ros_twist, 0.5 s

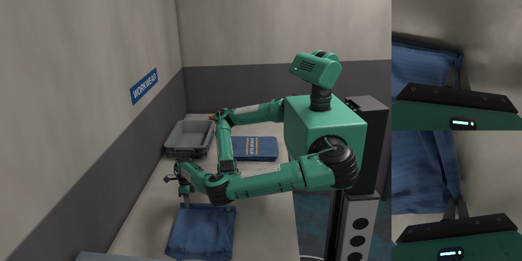R 418 -80 32, 2 12 -99, -18 -98 -12, 8. L 615 -117 35, 2 13 -99, -18 -98 -13, 8. Base. Camera 472 1111 1016, 5 -90 -43, -100 -1 -9

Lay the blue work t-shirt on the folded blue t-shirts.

right_twist: {linear: {x: 0.008, y: 0.043, z: 0.074}, angular: {x: 0.00, y: 0.00, z: 0.00}}
right_gripper: {position: 0.007}
left_twist: {linear: {x: 0.008, y: 0.044, z: 0.072}, angular: {x: 0.00, y: 0.00, z: 0.00}}
left_gripper: {position: 0.006}
cmd_vel: {linear: {x: 0.000, y: 0.000}, angular: {z: 0.000}}
